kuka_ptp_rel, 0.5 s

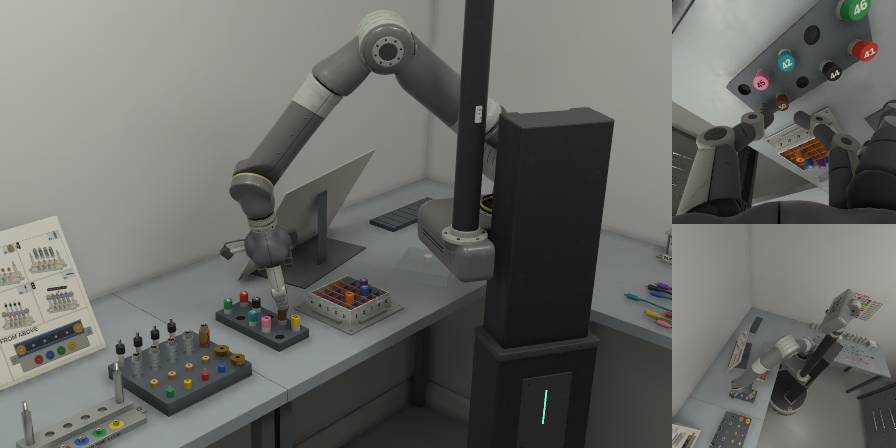R joints -90 43 -15 104 -6 55 66, 174 476 85, 3 -21 -98, 99 -14 6, 27, tips 0 -26 176, 30 124 157, 0 24 178, -30 124 157. Torso joints 857. Camera -1583 871 976, 89 -26 -37, -28 -96 1

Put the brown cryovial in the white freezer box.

PTP_REL {A1 0.08, A2 1.10, A3 0.12, A4 -0.96, A5 0.06, A6 0.13, A7 0.16}
GRIP(26.8)
